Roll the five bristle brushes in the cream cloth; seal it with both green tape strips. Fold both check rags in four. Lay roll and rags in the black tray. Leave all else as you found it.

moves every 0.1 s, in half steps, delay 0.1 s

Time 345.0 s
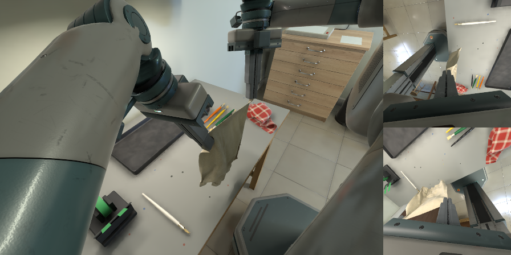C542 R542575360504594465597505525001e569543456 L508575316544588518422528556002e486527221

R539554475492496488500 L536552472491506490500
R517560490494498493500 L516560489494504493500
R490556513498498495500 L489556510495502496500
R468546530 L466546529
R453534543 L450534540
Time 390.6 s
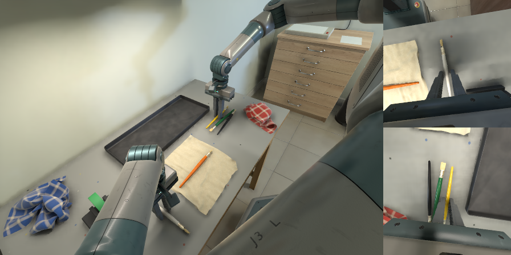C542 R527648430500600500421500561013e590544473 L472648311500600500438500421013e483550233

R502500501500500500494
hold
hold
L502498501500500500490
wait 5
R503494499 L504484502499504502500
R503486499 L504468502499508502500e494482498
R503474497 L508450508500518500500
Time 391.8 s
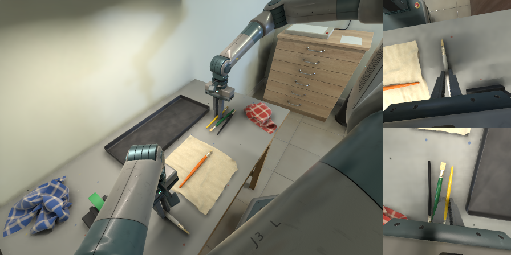C542 R527647430500600500421500561013e590544473 L472647312500600500437500422012e483550233

R503468497 L512440512500530500500
R504468495 L516446518500538500500
R505474493 L519458521500542500500
R505478493 L520472524500542500500
R505482493 L522478525500542500500
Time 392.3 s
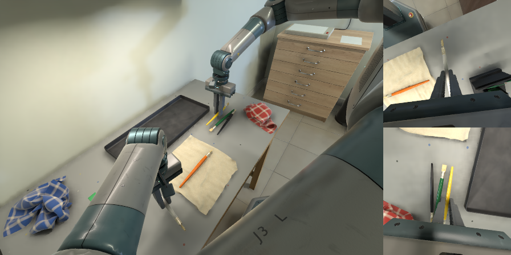C542 R527642429500600500421500561013e591541474 L474636315500600500420500439012e481545233

R504484495 L523484527500542500500
R505486493 L524486530500544500500
R505486493 L529490534500544500500
R505488493 L529492534498544499500
R505488493 L530494537500542500500
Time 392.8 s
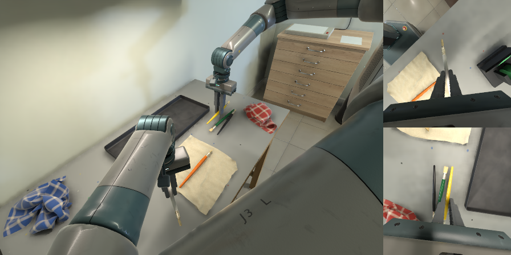C542 R527639427500600500421500561013e591539474 L479634321500600500405500468012e479547237

R505490493 L531496539500542500500
R506490492 L533496540500542500500
R506492492 L535498541500544500500
R505492493 L536498544500544500500e483512549
R505492493 L536500544499542502500e482510551
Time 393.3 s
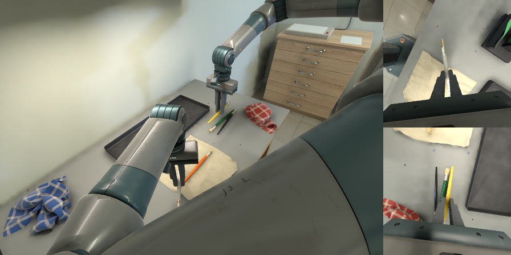C542 R528637426500600500421500561013e591538474 L485633330500600500400500500012e476550246

R506492492 L537500546499542502500
R506494492 L537500544500542500500
R507494490 L537502544500544500500
R507492488 L537502546500544500500
R508492482 L539504547500544500500
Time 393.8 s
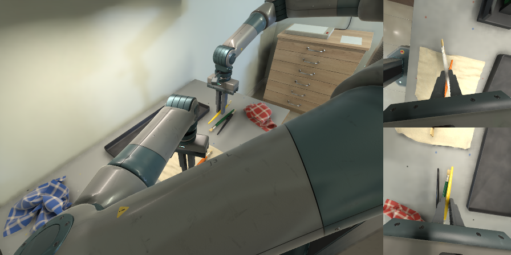C542 R529636424500600500421500561013e590537474 L492634340500600500405500533012e472553257

R510490476 L539508547500542500500
R516490457 L539516547500538500500
R526488435 L536526544500532500500
R534490412e466504479 L528536532500522500500
R535492404 L518542519502512501500
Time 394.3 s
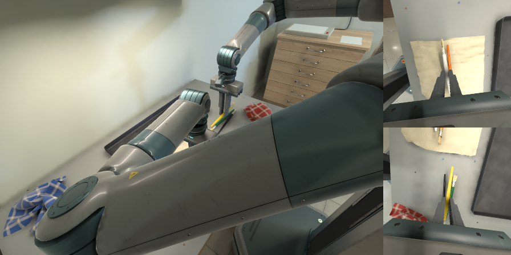C542 R532634415500600500421500561013e588538473 L500638350500600500419500558012e471557270

R529494417 L509536508
R522496438 L506526502
R514498467 L502514501
hold
hold
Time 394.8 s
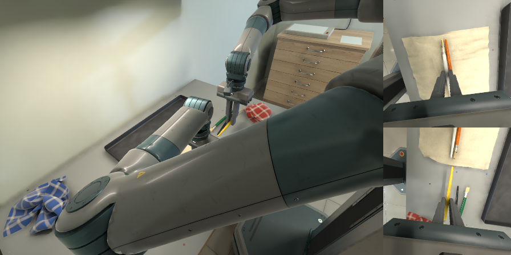C542 R537633401500600500421500561013e582539469 L501644352500600500421499561012e472562273

hold
hold
L503496499500500500514
L503494499500500500508
L502484501
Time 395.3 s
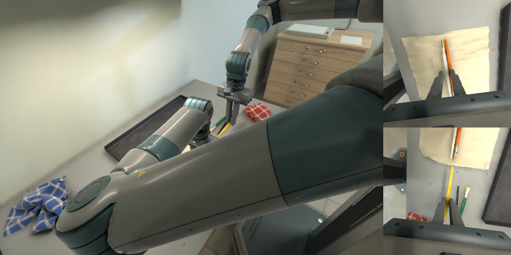C542 R537633401500600500421500561013e582539468 L501644352500600500421500561026e472562273

L502472501
L502466501
L503470499
L503482499
hold
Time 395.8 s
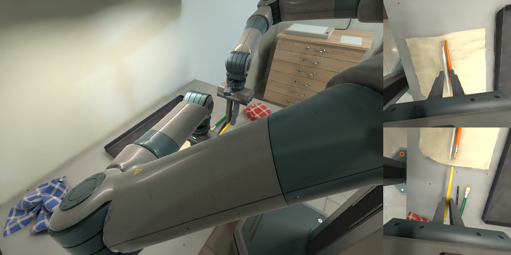C542 R537633401500600500421500561013e582539468 L501639352500600501421499561020e471560273

L502496501498500499505
hold
L502498501500500500497
L503498499
hold
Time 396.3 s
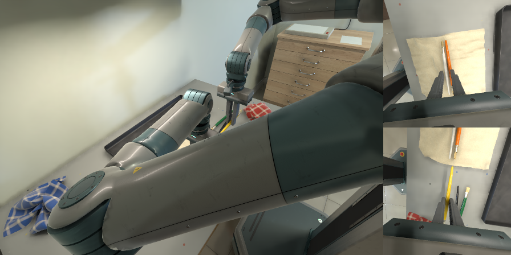C542 R537633401500600500421500561013e582539468 L501639352500600500421500561022e471559274

hold
hold
R495498487 L497494492
R484498471 L491490481
R465500444 L478484460
R450500420 L466478442
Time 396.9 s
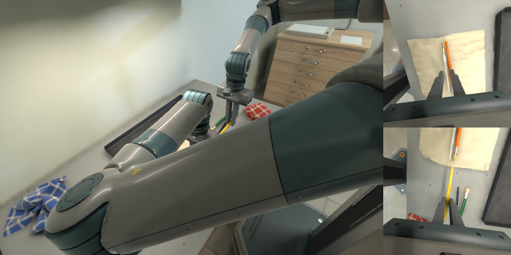C542 R536633400500600500421500561013e580540467 L501638351500600500421500561022e471558272

R438502401 L456476425e503456418
R433502393 L454474415500500500505
R431504392501498503500e418516408 L453478406
R431504392e421514401 L452478403
R430506394e428514399 L451482396
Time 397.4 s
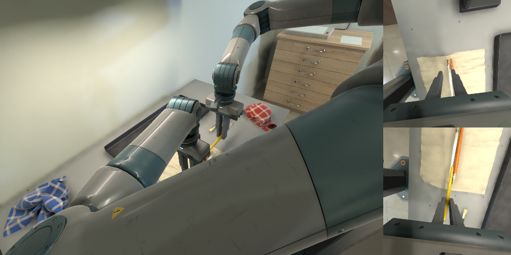C542 R523634379501600500421501561013e563544450 L492633335500600501421500561027e473550254

R430508394e434518395 L451484392
R432508399 L450488389
R437508408 L455490393497500501503
R450506428 L465494415
R467504451 L477496442
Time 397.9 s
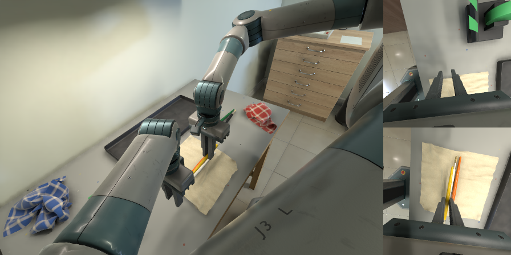C542 R508636356501600501420500560013e549547427 L481631311500600500421500561028e481539230

R483500478 L489498469500500500496
R495500491 L497498488
hold
R503498499
hold
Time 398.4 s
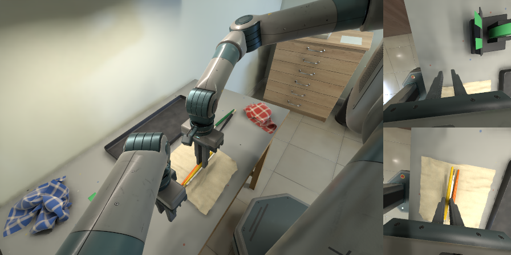C542 R504637350500600500420500560013e547548420 L478630303500600500421500561026e485536223

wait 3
R504504502
R504512502
R504526500
R503534499
R503532499
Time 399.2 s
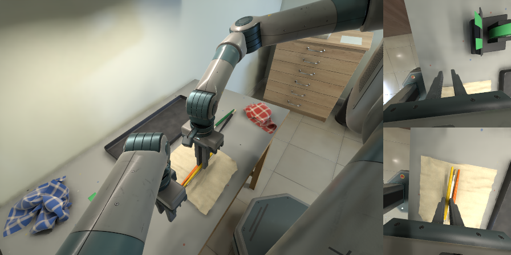C542 R504639350500600500420500560013e547549420 L478631303500600500421500561026e485536223

R503524499
R504512500
hold
hold
R502498501
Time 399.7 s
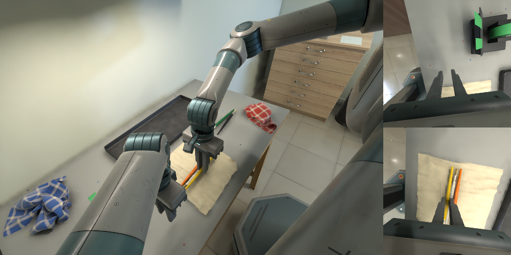C542 R504644350500600500420500560013e547553419 L478631303500600500421500561026e485536223

hold
R502498501498502499514
hold
R502496501500502500506
R502484501500500500500
R502472501500500500497
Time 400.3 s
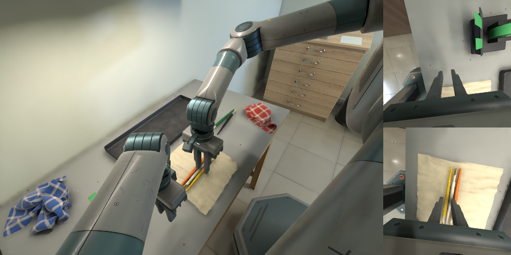C542 R504644350500600500421500561021e548553419 L478631303500600500421500561026e485536223

R502466501
R504472502
R504482500
hold
hold
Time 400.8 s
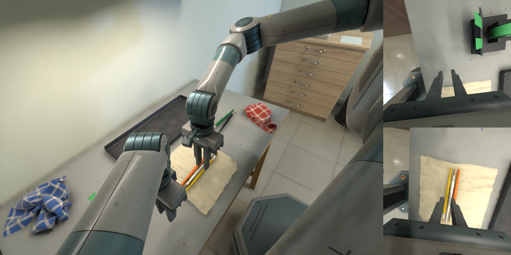C542 R504639350500600500421500561022e547550420 L478631303500600500421500561026e485536223

hold
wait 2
R510494511
R519488526
R536480553
R550474576
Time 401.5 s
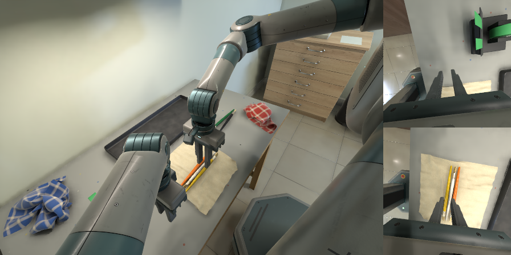C542 R506638352500600500421500561022e548549422 L478631303500600500421500561026e485536223

R557474596
R556476607500502500505
R551482614
R548486616500504500500
R542490620501504498497
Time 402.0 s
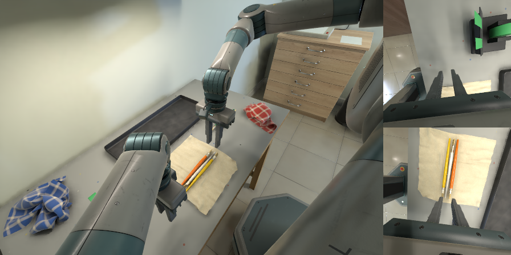C542 R516633374499600500421500562027e557544443 L478630303500600500421500561026e485536223

R537494621501506498500e571478583
R533500621e573480577
R530504622500504500500e574482571
R530510622500504500500
R528520617500506500500
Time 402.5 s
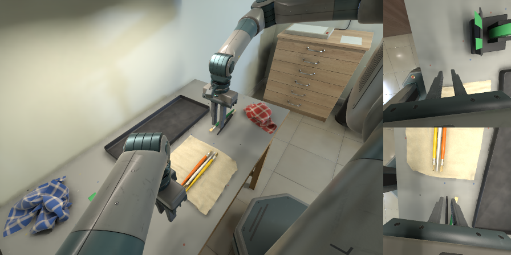C542 R523633400500600499423500564024e573540462 L478631303500600500421500561026e485535223

R523548593
R516574564
R510576533
R504560515
R500532504502500501500
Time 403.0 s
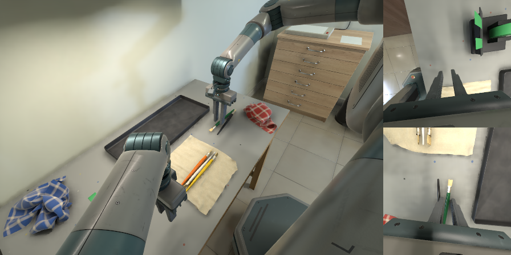C542 R526645416500600499425501566024e585545470 L478631303500600500421500561026e486536223

hold
hold
R503498499
hold
hold
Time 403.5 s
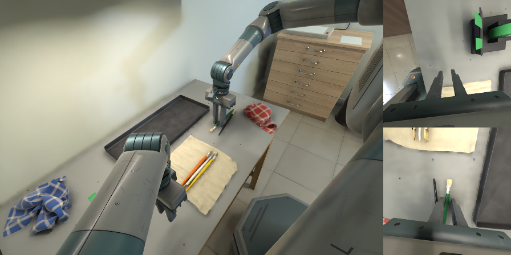C542 R526648417500600500425500566024e585547469 L478631303500600500421500561026e486536223

R502498501500500500485
hold
R502496501
R503496499500500500495
hold
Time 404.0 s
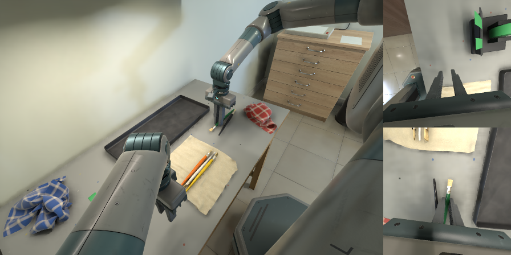C542 R526648417500600500425500566013e585547469 L478631303500600500421500561026e486536223

R503498499500500500495
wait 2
R503484499
R500468496
R494442478499496502500
R487428455500492500500e466458488
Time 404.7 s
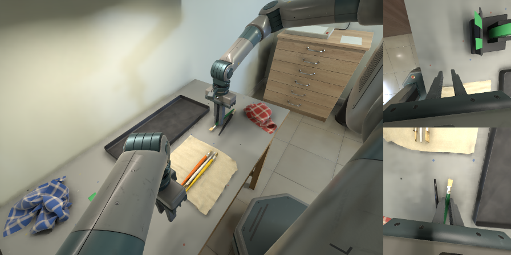C542 R526646416500600500425500566013e585546469 L478631303500600500421500561026e486536223

R476434424500490500500e444464469
R468452401500492500500
R464474386500494500500
R462484381500496500500
R462492381
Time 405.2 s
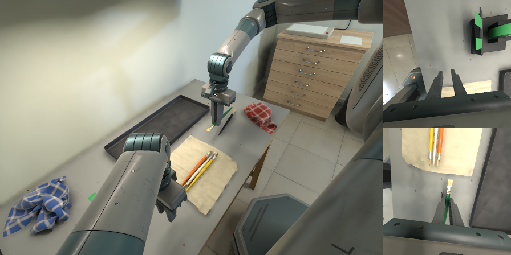C542 R521634400500600500421500562013e574540462 L478631303500600500421500561026e486536223

R465496380
R463498379
R463498379
R463500379499498502500
R462500381
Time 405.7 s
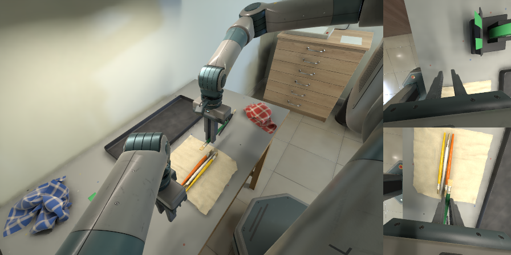C542 R512634374501600500421500561013e557544443 L478631303500600500421500561026e485536223

R462504381
R463510384
R465528394
R468544412
R479550443
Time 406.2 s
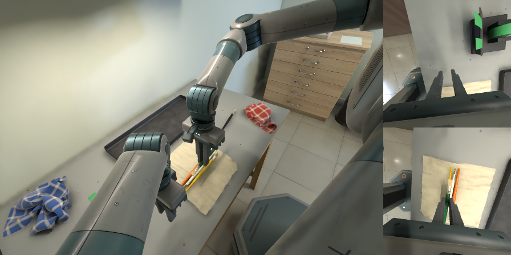C542 R504636348501600500420500561013e546548419 L478631303500600500421500561026e485536223

R489544471
R499526491
R503512499
hold
hold
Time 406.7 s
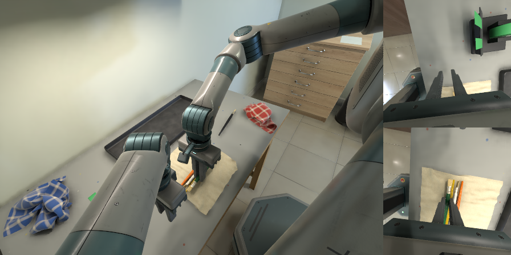C542 R501644341500600500420500561013e545554411 L478630303500600500421500561026e485536224

hold
R503498499500500500515
hold
R503494499500500500494
R502482501
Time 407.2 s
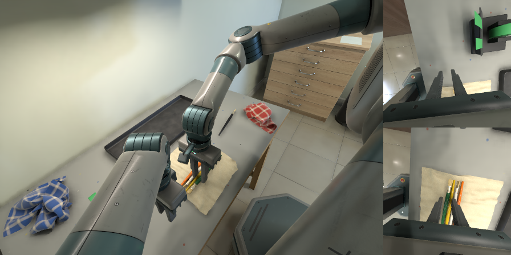C542 R501644340500600500420500561027e545554410 L478631303500600500421500561026e485536223

R502470501
R502466501
R502472501
R502482501
hold
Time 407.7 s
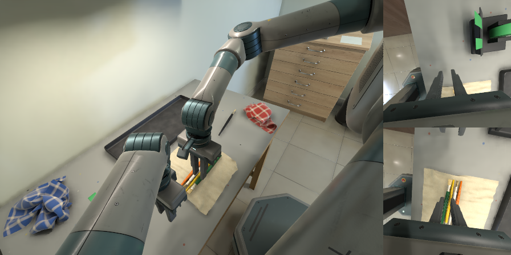C542 R501639341500600500420500560021e544551411 L478631303500600500421500561026e485536223

R504496500
hold
hold
R510494511
R520492524
R538486549
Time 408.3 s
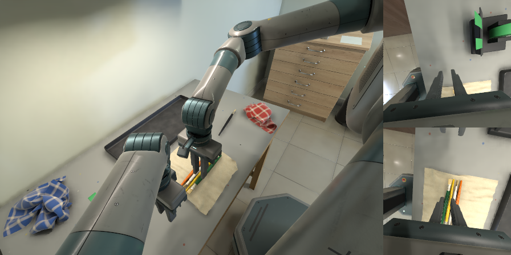C542 R502638341500600500420500561021e544551412 L478631303500600500421500561026e485536223

R551482570500500500505
R560478589e532472592
R563478597500500500497e541472598
R563480601
R563484601501498498500
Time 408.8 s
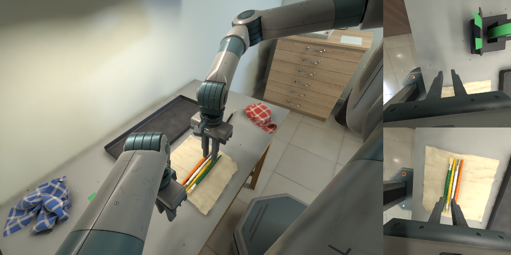C542 R512635358499600500420499561023e550546429 L478630303500600500421500561026e485535224

R560488604501496498500
R557490605
R554492608501496498500
R551494609501496498500
R547496609501494498500
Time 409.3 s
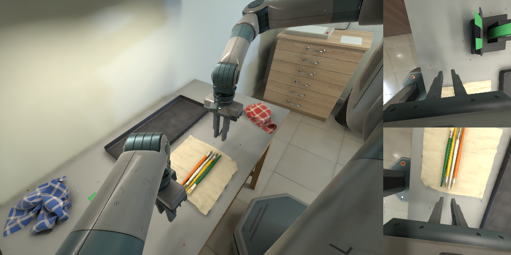C542 R524632381499600500419500559023e563542450 L478631303500600500421500561026e485535223

R544498610500494500500
R541502611500494500500
R543506612e581480565
R541512611500496500500
R539522606500496500500
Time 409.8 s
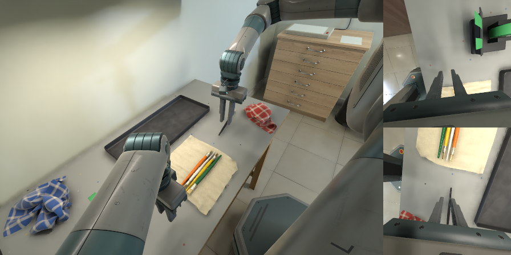C542 R533633405500600500417500555023e580539468 L478631303500600500421500561026e485535223

R528548582
R517572555
R508574527
R504556511
R504530502502498501500
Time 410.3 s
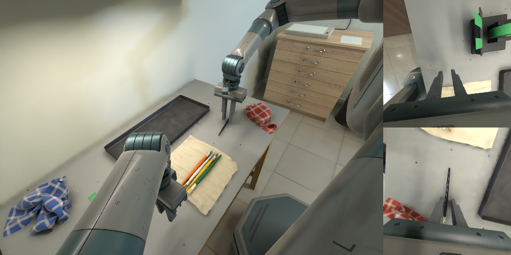C542 R536645420500600499416500554023e592542475 L478630303500600500421500561026e486535223

hold
R503502499
hold
hold
R502498501500502500485
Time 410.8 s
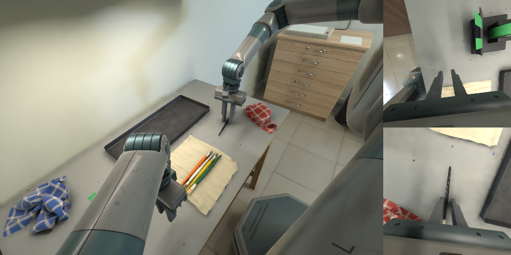C542 R537648420500600500415500553023e592545474 L478630303500600500421500561026e486535223

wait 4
R503500499500500500490
hold
hold
hold
R501484498
R500468496
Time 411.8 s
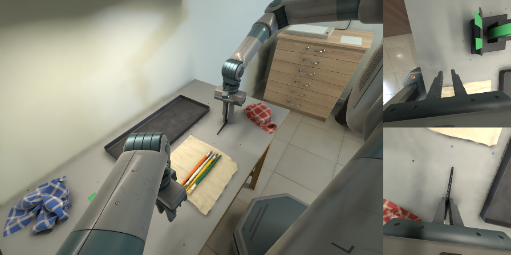C542 R537648420500600500416500554012e592545474 L478631303500600500421500561026e486535223

R493442480500504500500e481464498
R486428457500508500500
R475434426500512500500
R465452404500512500500
R461474389
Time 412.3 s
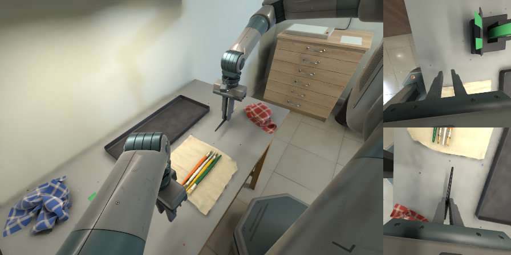C542 R534636411500600500419500558012e588539472 L478630303500600500421500561026e486535223

R458486386500506500500
R458492384
R457494383e415514420
R457496383e416514412
R457498383e420514407
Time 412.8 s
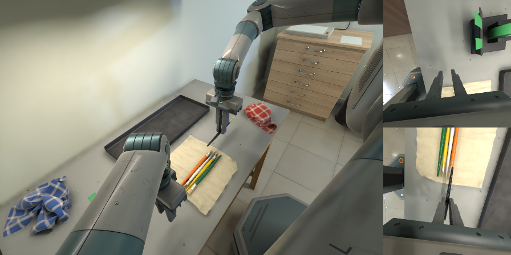C542 R524633386500600500421500561012e569542457 L478631303500600500421500561026e485536223

R457502383e427518406
R457502383e432518401
R456506385
R457510388
R461528398
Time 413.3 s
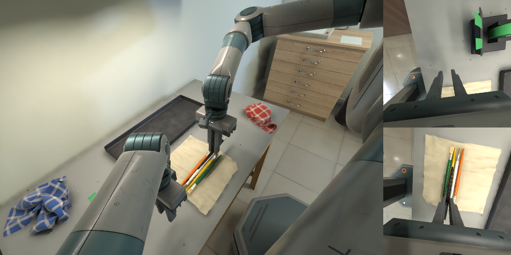C542 R515634360500600500421500561012e553545436 L478631303500600500421500561026e485536223

R467544414
R479550443
R490544472
R499526493
R503512499
